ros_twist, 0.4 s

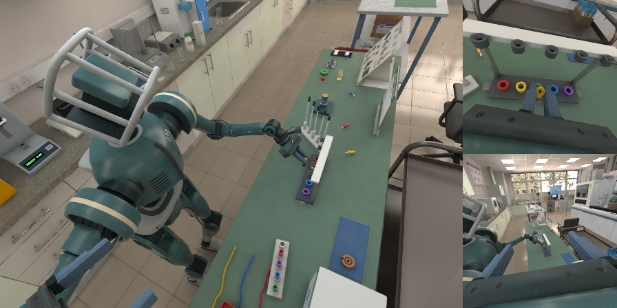R 308 -331 603, 38 92 -10, 92 -36 15, 110. L 559 323 107, 76 -25 -60, -31 -95 -1, 15. Base. Camera 512 -354 924, -27 60 -75, 95 28 -12

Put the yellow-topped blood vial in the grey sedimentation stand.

right_twist: {linear: {x: 0.000, y: 0.000, z: 0.000}, angular: {x: 0.00, y: 0.00, z: 0.00}}
right_gripper: {position: 0.110}
left_twist: {linear: {x: 0.089, y: 0.078, z: -0.044}, angular: {x: 0.00, y: 0.01, z: 0.20}}
left_gripper: {position: 0.010}
cmd_vel: {linear: {x: 0.000, y: 0.000}, angular: {z: 0.000}}
